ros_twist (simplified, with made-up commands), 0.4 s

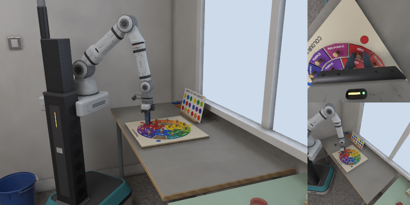R 137 -404 31, 0 1 -100, 98 20 0, 25. Base. Camera -1224 -1162 575, 85 45 -26, 46 -89 -2

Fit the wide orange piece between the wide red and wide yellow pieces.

twist: {linear: {x: 0.000, y: 0.000, z: 0.017}, angular: {x: 0.00, y: 0.00, z: 0.00}}
gripper: {position: 0.031}
cmd_vel: {linear: {x: 0.000, y: 0.000}, angular: {z: 0.000}}
